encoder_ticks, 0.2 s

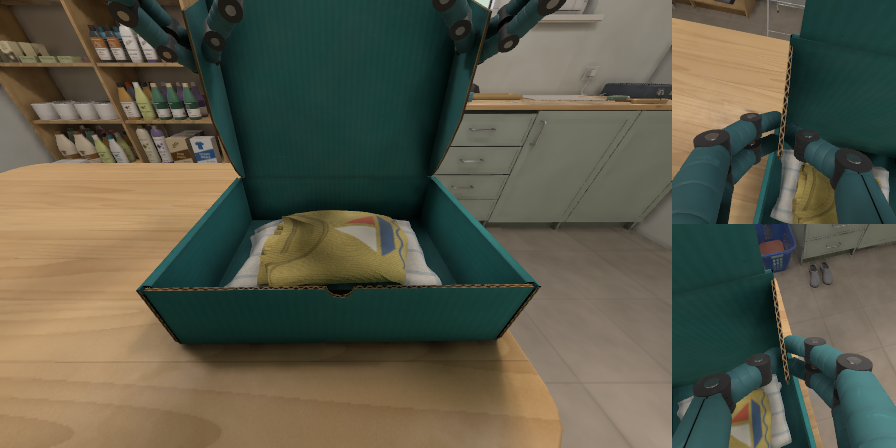R joints 95 57 -63 129 -120 102 8, 481 -138 245, 64 -13 -76, -19 -98 0, 0, tips 0 -8 145, 12 7 146, -12 8 147. L joints 97 58 -66 129 -120 99 9, 478 133 237, 63 11 -77, 18 -98 0, 0, tips 0 6 145, 12 -9 146, -12 -9 146. Torso joints 470. Base. Head 0 34. Camera 195 0 218, 82 0 -57, 0 -100 0
3124,2701,1333,3511,678,3208,2136,0,0,-8,145,12,7,146,-12,8,147,3147,2706,1292,3516,686,3176,2152,0,0,6,145,12,-9,146,-12,-9,146,470,0,0,2048,2047,2440

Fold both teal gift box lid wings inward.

3184,2656,1273,3468,701,3242,2235,0,0,2,140,12,1,144,-12,-5,142,3206,2654,1236,3469,712,3220,2252,0,0,-2,142,12,0,143,-12,2,141,469,0,0,2048,2048,2440
